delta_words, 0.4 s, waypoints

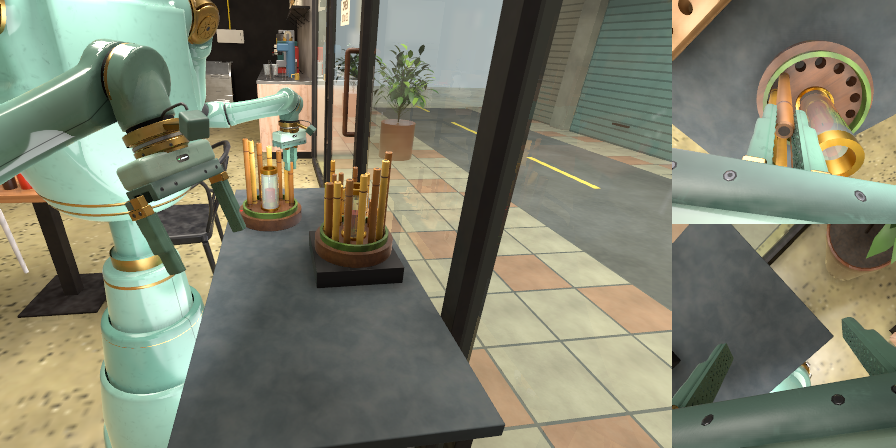R -158 234 419, 37 91 -15, -38 0 -93, 110. L -144 381 1222, 1 100 0, -66 0 -75, 16. Base. Camera 567, 1 44 90, 100 -3 0

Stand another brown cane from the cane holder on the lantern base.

R right 0 L right 0 tipaway 0 open 15 B500500500
